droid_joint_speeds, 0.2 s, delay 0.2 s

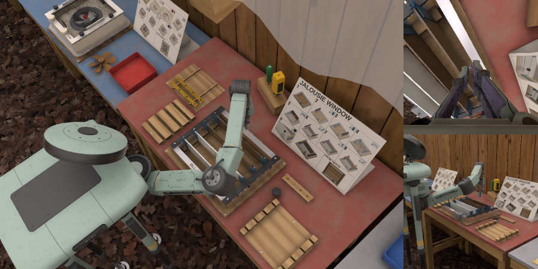R joints 59 111 -76 94 -68 102 -21, 715 -73 131, 0 -1 -100, 87 -49 0, 8. Torso joints 585. Base. Camera 140 -767 1520, 25 47 -85, 77 -63 -12

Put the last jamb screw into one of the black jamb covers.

[-0.45, 0.07, -0.09, -0.01, 0.06, -0.09, 0.42, 1.00, 0.000, 0.000, 0.000, 0.00]
